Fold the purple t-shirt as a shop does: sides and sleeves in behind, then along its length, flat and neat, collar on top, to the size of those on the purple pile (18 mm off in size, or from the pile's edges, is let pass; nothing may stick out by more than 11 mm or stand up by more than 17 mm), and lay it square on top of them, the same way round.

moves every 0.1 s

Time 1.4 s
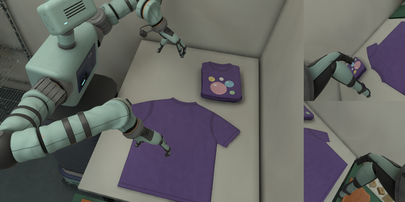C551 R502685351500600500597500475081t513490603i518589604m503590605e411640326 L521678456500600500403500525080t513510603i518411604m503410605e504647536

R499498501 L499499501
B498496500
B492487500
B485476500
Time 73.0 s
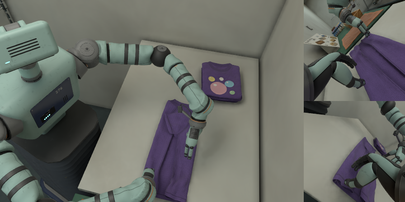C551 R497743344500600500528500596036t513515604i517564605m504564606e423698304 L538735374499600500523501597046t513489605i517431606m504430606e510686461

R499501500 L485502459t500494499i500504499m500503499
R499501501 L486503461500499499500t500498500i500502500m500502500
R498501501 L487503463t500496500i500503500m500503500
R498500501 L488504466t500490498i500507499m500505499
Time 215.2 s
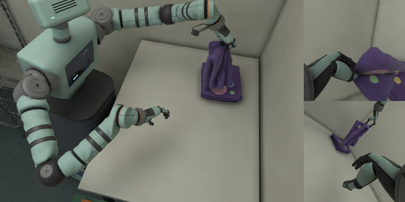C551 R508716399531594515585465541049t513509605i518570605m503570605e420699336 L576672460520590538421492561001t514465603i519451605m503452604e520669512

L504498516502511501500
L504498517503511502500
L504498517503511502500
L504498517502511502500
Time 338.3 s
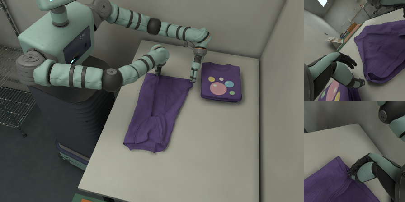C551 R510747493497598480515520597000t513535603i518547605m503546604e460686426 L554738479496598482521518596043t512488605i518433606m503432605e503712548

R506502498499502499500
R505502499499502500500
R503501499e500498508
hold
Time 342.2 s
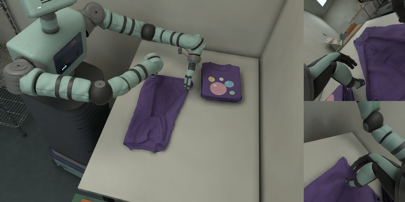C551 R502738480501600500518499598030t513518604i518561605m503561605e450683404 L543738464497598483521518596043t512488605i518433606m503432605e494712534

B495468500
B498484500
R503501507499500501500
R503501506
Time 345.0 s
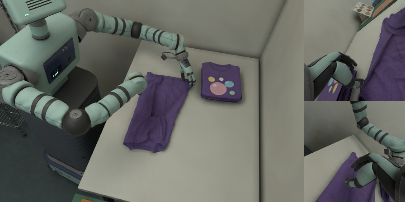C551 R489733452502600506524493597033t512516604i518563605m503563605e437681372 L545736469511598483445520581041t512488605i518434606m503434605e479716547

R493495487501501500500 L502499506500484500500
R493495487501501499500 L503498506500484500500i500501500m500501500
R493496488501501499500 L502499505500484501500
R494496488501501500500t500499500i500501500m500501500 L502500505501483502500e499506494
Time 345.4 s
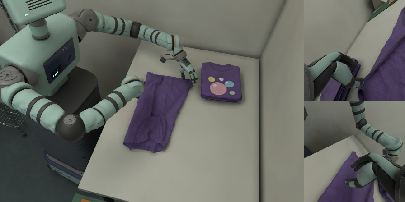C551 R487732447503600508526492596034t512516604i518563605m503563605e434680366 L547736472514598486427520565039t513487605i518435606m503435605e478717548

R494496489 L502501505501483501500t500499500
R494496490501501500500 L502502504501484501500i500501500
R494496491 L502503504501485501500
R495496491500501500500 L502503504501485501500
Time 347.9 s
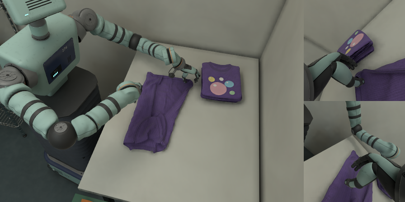C551 R484730440503599510528490595035t512515604i518563605m503563605e429680360 L551744478512599501401512496037t513486605i518436606m503436605e478726533

L499501499499499501500i500501500
L500502500t500495499i500504499m500502499
L500503499500499501500t500498500i500501500m500502500
L500504499500499501500t500497500i500503500
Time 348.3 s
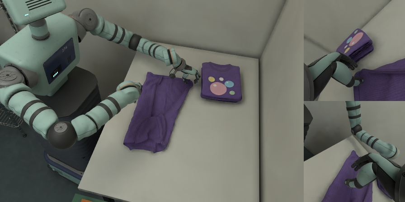C551 R484730440503599510528490595035t512515604i518563605m503563605e429680360 L552746478511599500401511494032t513483604i518439605m503437605e478726532

L500504499500499501500t500500501i500501500m500501500
L499503499500499502500i500501500m500501500
L499503499500498502500
L500503500m500501500
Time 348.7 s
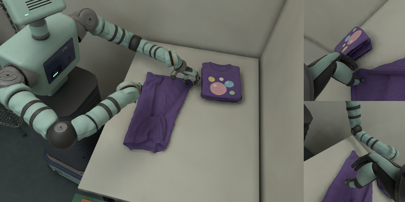C551 R484730440503599510528490595035t512515604i518563605m503563605e429680360 L552748478508600500401508493031t513483605i518440605m504438605e478726531

L500502500500499501500t500497499i500502500m500503500
Lt500494499m500501500
L499499500500500501500t500490498i500505499m500502499
L499499500500500502500t499500500i500501500m500501500
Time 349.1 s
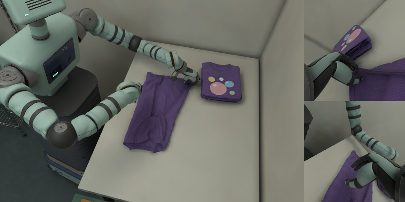C551 R484730440503599510528490595035t512515604i518563605m503563605e429680360 L552750478506600500401506491023t513477604i518442605m504440605e478726530

L498499500500500502500t500498500i500503500m500502500
L498498500500500502500t500501501i500501501
L499498500t500497500i500504500m500504500
L499498500499500502500m500504500
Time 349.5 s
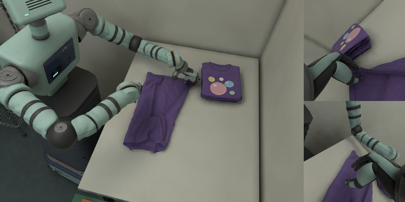C551 R484730440503599510528490595035t512515604i518563605m503563605e429680360 L552750478503600500400503491021t513477604i518444606m504442605e479726530

Lt500496500i500504500m500504500
L498498500500500502500t500499500i500501500
Lt500496499i500504499
L499498499500500501500t501490497i500507498m500503499
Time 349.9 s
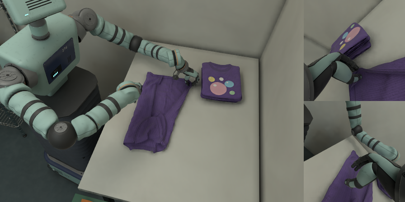C551 R484730440503599510528490595035t512515604i518563605m503563605e429680360 L552750478500600500400500491013t513473604i518448605m504447605e479726529

L499498499500500501500t501487496i500509497m500504499
L498498500500499502500t501490497
Li499505498
L498498500500499501500t500494498m500502500
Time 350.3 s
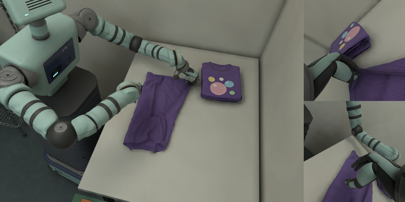C551 R484730440503599510528490595035t512515604i518563605m503563605e429680360 L552750478498600499400498490002t514466602i518453604m504450604e479726528

L498497500500499501500
Lt501493497i500506498m500502499
hold
Lt501493498
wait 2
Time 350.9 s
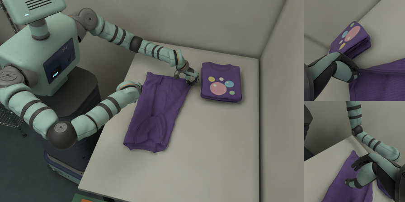C551 R484730440503599510528490595035t512515604i518563605m503563605e429680360 L552750478497600499401497490001t513466603i518453604m504451604e480726528

Li500507498m500502500
Lt501493497
Lt500492497
hold
L498496500500501499500i499507497m500502499
L497492501500503498500
L496489503500505497500
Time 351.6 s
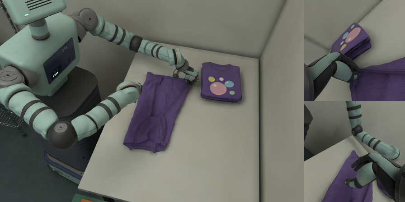C551 R484730440503599510528490595035t512515604i518563605m503563605e429680360 L551749478499600499400499492001t514466603i518453604m503451604e479726529

L495488504500506496500
L495487504500507495500
L493487504500508496500
L491487504500508497500
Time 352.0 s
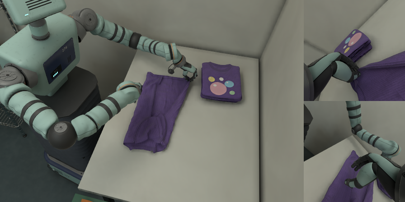C551 R484730440503599510528490595035t512515604i518563605m503563605e429680360 L549743480506600499400506504001t514466603i518453604m503451604e478725535

L490488505500509497500
L489489505500509498500
L488490505500508498500
L488491505500507498500e497496514
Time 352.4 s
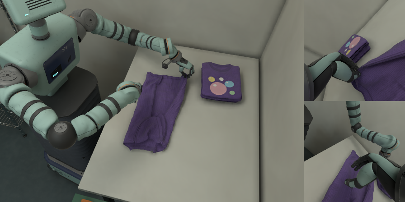C551 R484730440503599510528490595035t512515604i518563605m503563605e429680360 L545739482509600498402509516001t514466603i518453605m503451604e476724541

L488492504500506499500
L491494503500504499500
hold
hold
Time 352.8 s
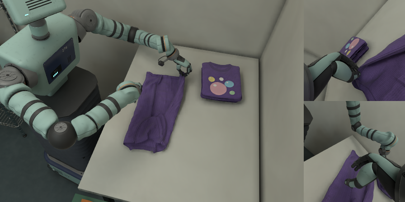C551 R484730440503599510528490595035t512515604i518563605m503563605e429680360 L542738483510599498403511521001t514466603i518453605m503451604e474724546

hold
hold
hold
L494499500500502499500
L489500501499505498500
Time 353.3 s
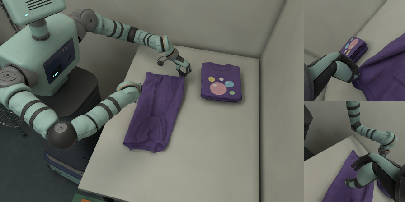C551 R484730440503599510528490595035t512515604i518563605m503563605e429680360 L542738483511599498403511522001t514466603i518453605m503451604e474724546

L486501503499506498500
L485503503499506497500
L485504502499507497500
L485505502499507496500
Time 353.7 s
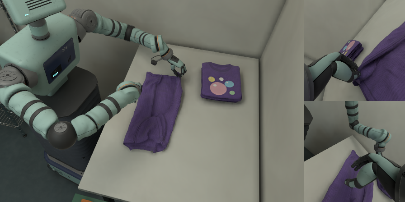C551 R484730440503599510528490595035t512515604i518563605m503563605e429680360 L535740484515599494407516533001t514466603i518453605m503451604e469725552

L485506503498507496500
L486508503498507496500
L487509502498507496500
L489508501498506496500
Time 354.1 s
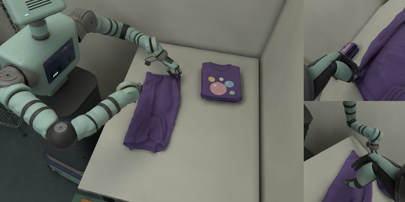C551 R484730440503599510528490595035t512515604i518563605m503563605e429680360 L530744485521597490412523542001t514466603i518453605m503451604e461727558

L491508501498505496500
L492507500498505497500
L495503500499503498500
hold
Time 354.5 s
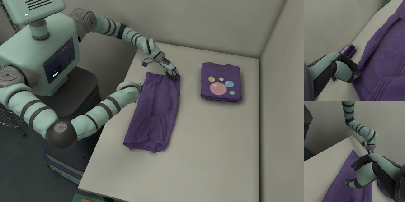C551 R484730440503599510528490595035t512515604i518563605m503563605e429680360 L528747485524596487415527546001t514466603i518453605m503451604e456729561

hold
R498498498 L498498499t500492497
R498498497 Lt500495499i500505499m500501500
R497499496 L498497500500500499500t499502501i500499500m500498501
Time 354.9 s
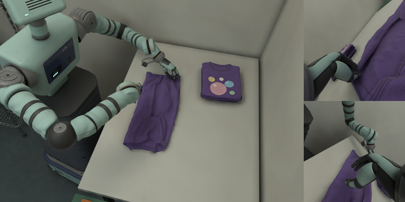C551 R484730439503599510528490595035t512515604i518563605m503563605e429680359 L528747485524596487415528546001t514466603i518453605m503451604e456729561

R497499496 L498497500t499507502i500495501m500496501
R497498496 L497497500t499510501i500493500m500495500
R497498496 Lt499506500i500496500m500498500
R497498495 L497498500t500506500i500495500m500496500
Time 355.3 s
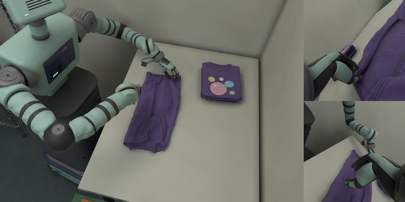C551 R483730437503599510528490595035t512515604i518563605m503563605e428680358 L527746485525596487416528546014t513474604i518447605m503447605e456729561

R497498494501500500500 L497498501501499501500t500503500i500498500m500498500
R497498494 L496497501502499502500t500504500i500496500m500496500
R497498494 L495497501502499503500
R497498494500500499500 L495497502502499503500t500504500i500496500m500496500
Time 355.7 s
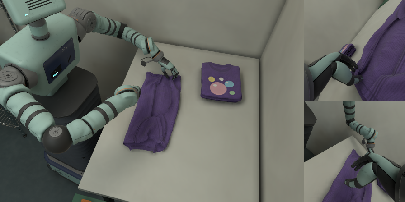C551 R482730435503599511528489595035t512515604i518563605m503563605e426680356 L526746486522597489414524545022t513478604i518443605m503443605e456728562

R496498494 L494497502501500504500
R496499493501500500500 L493497502502500504500
R496499493 L493498503503499505500
R496498493 L491498504503499506500t500501500
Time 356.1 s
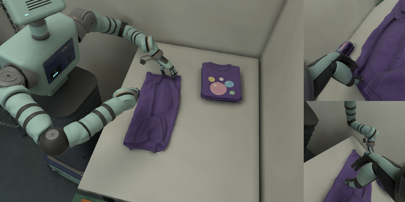C551 R481730432503599512528488595035t512515604i518563605m503563605e424681354 L523746488515599492412516545027t513480604i518441605m503441605e458726562

R496498492 L490497504504499506500
R496498492 L490497504504499507500
R496498492501500499500 L491497503503499507500t500501500i500499500m500499500
R496499492 L494495501502499504500
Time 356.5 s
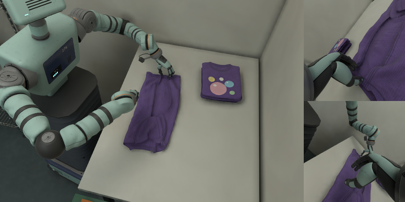C551 R480729429504599513528487595035t512515604i518563605m503563605e421681352 L519745489505600497410506544028t512481604i518440605m503440605e460723563

R496499492 L497493498t500501500i500499500m500499500
R496498492 L498488493500499500500m500499500
R496498492501500500500 L498484489499498498500t500502500i500499500m500498500
R496498492 L498483486499498497500m500499500
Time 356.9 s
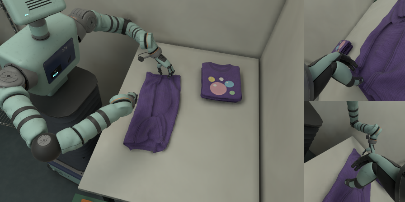C551 R479729425504599514528486595035t512515604i518563605m503563605e418681349 L519740486507600497410507542030t512482604i518439605m503439605e463722562

R495498492 L498485483499499497500i500498500m500499500
R495498492 L498491482498500497500m500499500
R496498492 L498496482498502497500t500502500i500498500
R496499492501500500500 L498498480498503497500m500499500
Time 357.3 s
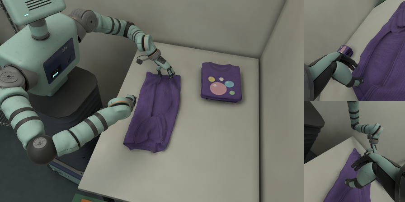C551 R477729422504599514528486595035t512515604i518563605m503563605e416681347 L518738478511599495411512543033t512484604i518437605m503438605e467723556

R496499492 L498498477498503497500m500498500
R496498492 L498499475498503497500
R496498493 L498499474498503497500t501501500i500499500
R497498493501500499500 L498498474498503497500
